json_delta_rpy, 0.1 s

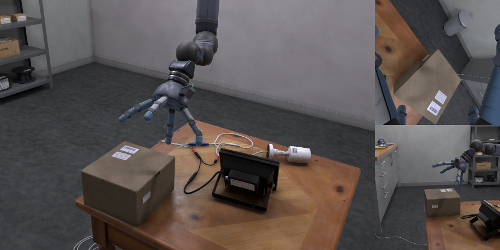R 522 144 225, 68 6 -73, 18 -98 9, 150, tips 0 -112 127, 112 0 130, 0 112 130, -112 0 130. Camera 1224 639 678, -78 -45 -44, -52 86 4

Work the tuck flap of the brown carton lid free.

{"arm": {"position": {"x": -3.6, "y": -18.8, "z": -11.5}, "rotation": {"roll": 1.4, "pitch": 1.2, "yaw": -5.7}}}
